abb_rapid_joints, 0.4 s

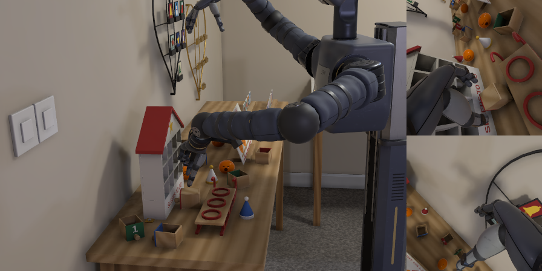R joints 139 68 -91 103 97 -98 36, 450 -345 489, 0 0 -100, 100 0 0, 96, tips 15 -12 123, 21 106 124, 4 106 125, -13 107 122, -28 104 102. L joints 81 47 -95 99 100 -41 -58, 546 113 98, 33 -3 -94, 9 100 0, 66, tips 15 -6 125, 24 -87 126, 6 -87 126, -10 -40 66, -21 -39 59. Torso joints 642. Base. Camera 593 1575 667, -6 -96 -29, -100 7 -4
T_ROB_R: MoveAbsJ [138.6,67.7,-91.2,103.0,96.6,-98.3,35.7], vmax, fine, tool0;
T_ROB_R: g_MoveTo 96.0;
T_ROB_R: Set_thumb [14.9,-12.1,123.1];
T_ROB_R: Set_index [21.1,105.7,124.2];
T_ROB_R: Set_middle [3.9,106.3,125.3];
T_ROB_R: Set_ring [-12.5,106.7,121.6];
T_ROB_R: Set_little [-28.1,104.4,102.2];
T_ROB_L: MoveAbsJ [81.3,47.1,-95.1,99.2,100.3,-41.4,-58.2], vmax, fine, tool0;
T_ROB_L: g_MoveTo 66.2;
T_ROB_L: Set_thumb [15.2,-5.7,124.6];
T_ROB_L: Set_index [24.1,-86.9,125.9];
T_ROB_L: Set_middle [6.3,-87.0,125.7];
T_ROB_L: Set_ring [-9.9,-40.3,66.1];
T_ROB_L: Set_little [-21.1,-38.6,59.5];
Set_torso [642.3];
Set_base [0.0,0.0,0.0];

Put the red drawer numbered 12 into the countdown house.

T_ROB_R: Set_thumb [14.9,-12.0,123.1];
T_ROB_L: MoveAbsJ [80.1,46.4,-95.0,98.4,100.1,-40.7,-60.2], vmax, fine, tool0;
T_ROB_L: Set_thumb [15.2,-5.8,124.6];
T_ROB_L: Set_index [23.8,-86.4,125.7];
T_ROB_L: Set_middle [6.3,-86.4,125.6];
T_ROB_L: Set_ring [-10.1,-40.3,66.5];
T_ROB_L: Set_little [-20.8,-38.7,59.5];
Set_base [-0.1,0.0,0.0];
